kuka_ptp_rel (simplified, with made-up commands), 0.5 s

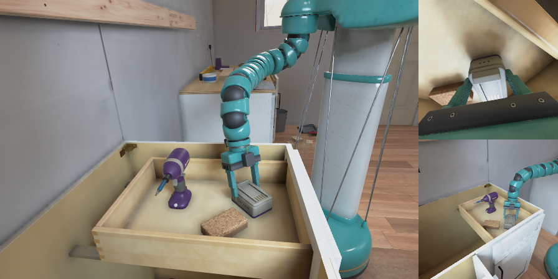R joints 26 28 -30 1 5 -27 127, 716 94 45, 5 26 -96, -100 8 -3, 74. Torso joints 594. Camera 1144 521 470, -53 -75 -40, -80 60 -5

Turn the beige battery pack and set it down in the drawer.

PTP_REL {A1 -1.26, A2 0.84, A3 -0.34, A4 0.32, A5 0.45, A6 0.92, A7 -28.38}
GRIP(60.9)
